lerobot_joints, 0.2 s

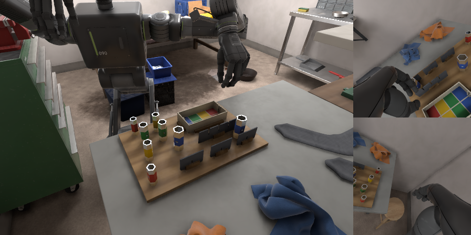R joints 143 21 -84 99 -84 97 -102, 437 -15 337, 0 0 -100, 100 0 0, 96, tips 15 -12 123, 21 106 124, 4 106 125, -13 107 122, -28 104 102. L joints 79 83 -43 115 76 -87 48, 465 411 171, 2 -10 -99, -96 -29 1, 13, tips 15 -32 124, 24 -61 125, 6 -61 125, -10 -40 66, -22 -39 59. Torso joints 172. Camera 1013 225 467, -79 5 -61, 8 100 -2
{"right_j1.pos": 142.8, "right_j2.pos": 21.1, "right_j3.pos": -84.2, "right_j4.pos": 98.9, "right_j5.pos": -83.6, "right_j6.pos": 96.9, "right_j7.pos": -101.6, "right_grip.pos": 100, "right_thumb_x.pos": 14.9, "right_thumb_y.pos": -12.0, "right_thumb_z.pos": 123.1, "right_index_x.pos": 21.1, "right_index_y.pos": 105.6, "right_index_z.pos": 124.2, "right_middle_x.pos": 3.9, "right_middle_y.pos": 106.3, "right_middle_z.pos": 125.3, "right_ring_x.pos": -12.6, "right_ring_y.pos": 106.7, "right_ring_z.pos": 121.6, "right_little_x.pos": -28.2, "right_little_y.pos": 104.3, "right_little_z.pos": 102.2, "left_j1.pos": 79.3, "left_j2.pos": 82.9, "left_j3.pos": -42.6, "left_j4.pos": 115.3, "left_j5.pos": 75.6, "left_j6.pos": -86.6, "left_j7.pos": 47.9, "left_grip.pos": 14, "left_thumb_x.pos": 15.0, "left_thumb_y.pos": -32.4, "left_thumb_z.pos": 124.4, "left_index_x.pos": 23.5, "left_index_y.pos": -60.9, "left_index_z.pos": 125.5, "left_middle_x.pos": 6.0, "left_middle_y.pos": -60.8, "left_middle_z.pos": 125.0, "left_ring_x.pos": -9.9, "left_ring_y.pos": -40.3, "left_ring_z.pos": 65.8, "left_little_x.pos": -21.7, "left_little_y.pos": -39.2, "left_little_z.pos": 59.4, "t1.pos": 171.8}

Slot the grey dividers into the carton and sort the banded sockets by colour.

{"right_j1.pos": 142.9, "right_j2.pos": 21.1, "right_j3.pos": -84.1, "right_j4.pos": 98.8, "right_j5.pos": -83.6, "right_j6.pos": 96.9, "right_j7.pos": -101.6, "right_grip.pos": 100, "right_thumb_x.pos": 14.9, "right_thumb_y.pos": -12.0, "right_thumb_z.pos": 123.1, "right_index_x.pos": 21.1, "right_index_y.pos": 105.6, "right_index_z.pos": 124.2, "right_middle_x.pos": 3.9, "right_middle_y.pos": 106.3, "right_middle_z.pos": 125.3, "right_ring_x.pos": -12.6, "right_ring_y.pos": 106.7, "right_ring_z.pos": 121.6, "right_little_x.pos": -28.2, "right_little_y.pos": 104.3, "right_little_z.pos": 102.2, "left_j1.pos": 83.8, "left_j2.pos": 74.1, "left_j3.pos": -50.7, "left_j4.pos": 111.8, "left_j5.pos": 65.6, "left_j6.pos": -88.8, "left_j7.pos": 52.9, "left_grip.pos": 14, "left_thumb_x.pos": 15.3, "left_thumb_y.pos": -32.7, "left_thumb_z.pos": 124.7, "left_index_x.pos": 24.0, "left_index_y.pos": -61.4, "left_index_z.pos": 125.2, "left_middle_x.pos": 6.0, "left_middle_y.pos": -61.0, "left_middle_z.pos": 125.1, "left_ring_x.pos": -9.9, "left_ring_y.pos": -40.3, "left_ring_z.pos": 65.9, "left_little_x.pos": -21.5, "left_little_y.pos": -39.3, "left_little_z.pos": 59.4, "t1.pos": 171.4}
